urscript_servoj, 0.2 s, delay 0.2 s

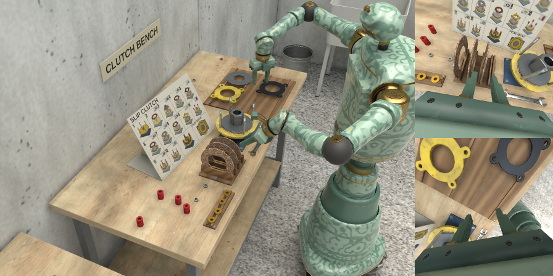R joints 108 51 -114 101 -111 90 -94, 473 -285 160, 1 0 -100, -91 -41 0, 53. L joints 90 51 -103 115 54 -57 -99, 545 173 157, 67 -25 -70, -35 -94 0, 30. Torso joints 406. Base. Camera 592 1529 1273, 6 -77 -63, -100 -7 -1
servoj([1.8770, 0.8968, -1.9822, 1.7567, -1.9372, 1.5729, -1.6448]) # right
rq_move(133) # right
servoj([1.5726, 0.8911, -1.8001, 2.0073, 0.9451, -1.0011, -1.7362]) # left
rq_move(186) # left
set_torso([0.406])
set_base([0.000, 0.000, 0.0000])

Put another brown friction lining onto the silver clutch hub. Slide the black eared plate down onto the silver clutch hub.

servoj([1.8324, 1.1488, -2.0229, 1.8954, -2.0315, 1.5272, -1.4203]) # right
set_base([0.000, 0.000, 0.0002])
